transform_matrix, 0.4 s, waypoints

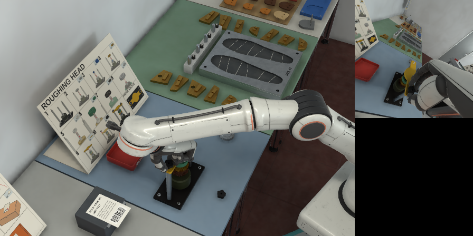R 534 389 204, 0 0 -100, 7 -100 0, 20, tips 21 46 175, 33 88 177, 9 87 176, -14 58 84, -30 58 76. Base. Camera -92 1006 1350, 47 -49 -73, -72 -69 0
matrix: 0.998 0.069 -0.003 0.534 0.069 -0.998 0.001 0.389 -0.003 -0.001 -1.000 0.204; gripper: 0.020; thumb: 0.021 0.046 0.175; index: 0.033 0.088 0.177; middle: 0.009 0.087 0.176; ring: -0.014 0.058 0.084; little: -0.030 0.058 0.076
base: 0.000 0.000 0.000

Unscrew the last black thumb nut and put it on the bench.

matrix: 0.763 0.646 0.004 0.533 0.646 -0.763 0.005 0.387 0.006 -0.001 -1.000 0.205; gripper: 0.005; thumb: 0.022 0.060 0.172; index: 0.032 0.082 0.175; middle: 0.009 0.082 0.175; ring: -0.015 0.060 0.080; little: -0.031 0.059 0.072
